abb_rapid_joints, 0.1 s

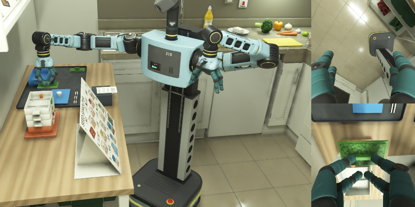R joints 73 69 -53 80 -95 103 58, 502 -451 200, 9 10 -99, -66 75 1, 27, tips 19 -21 131, 19 22 131, -19 9 127, -19 -9 127. L joints 34 109 8 132 -47 108 -50, 261 309 325, 0 0 -100, -8 -100 0, 112, tips 19 66 131, 19 -66 131, -19 -66 131, -19 66 131. Torso joints 703. Base. Camera 1446 802 927, -74 -46 -49, -55 83 4
T_ROB_R: MoveAbsJ [73.3,68.7,-53.3,80.1,-95.0,103.4,57.5], vmax, fine, tool0;
T_ROB_R: g_MoveTo 26.8;
T_ROB_R: Set_thumb [18.5,-21.1,130.9];
T_ROB_R: Set_index [18.6,22.0,131.3];
T_ROB_R: Set_middle [-18.6,9.0,127.2];
T_ROB_R: Set_ring [-18.6,-9.0,127.3];
T_ROB_L: MoveAbsJ [33.5,109.5,8.0,132.2,-47.4,107.5,-50.2], vmax, fine, tool0;
T_ROB_L: g_MoveTo 111.7;
T_ROB_L: Set_thumb [18.6,66.1,131.0];
T_ROB_L: Set_index [18.6,-66.1,131.0];
T_ROB_L: Set_middle [-18.6,-66.1,131.0];
T_ROB_L: Set_ring [-18.6,66.1,131.0];
Set_torso [702.8];
Set_base [0.0,0.0,0.0];

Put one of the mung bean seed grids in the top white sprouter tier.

T_ROB_R: MoveAbsJ [81.8,50.0,-57.4,60.2,-103.7,103.2,53.6], vmax, fine, tool0;
T_ROB_R: g_MoveTo 11.9;
T_ROB_R: Set_thumb [18.5,-13.0,128.1];
T_ROB_R: Set_index [18.6,7.2,126.0];
T_ROB_R: Set_middle [-18.6,8.6,126.4];
T_ROB_R: Set_ring [-18.6,-9.0,127.4];
T_ROB_L: MoveAbsJ [33.6,109.5,8.1,132.1,-47.2,107.7,-50.3], vmax, fine, tool0;
Set_base [0.1,0.1,0.0];
